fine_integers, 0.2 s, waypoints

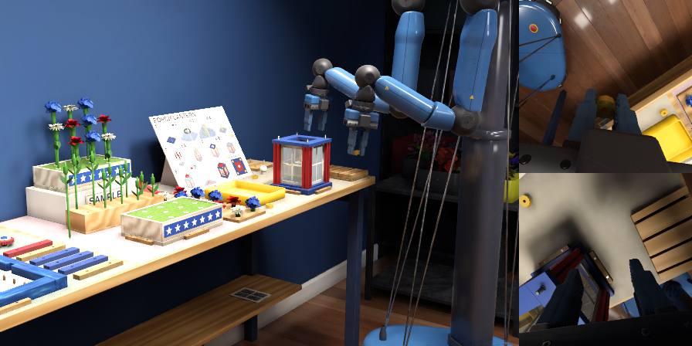R 345 -415 1045, 9 -10 -99, -96 -28 -6, 55. L 414 124 1050, 13 0 -99, 98 -15 13, 23. Base. Camera 1296 2061 1425, -28 -94 -21, -96 28 0
34484,-41539,104511,24856,-18645,2034,5531,41437,12381,105018,23151,19872,1460,2328,0,0,0

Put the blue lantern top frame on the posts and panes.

32966,-44646,102301,23515,-20625,1354,5531,42011,6604,105149,22063,20914,968,35,11,-3,-2
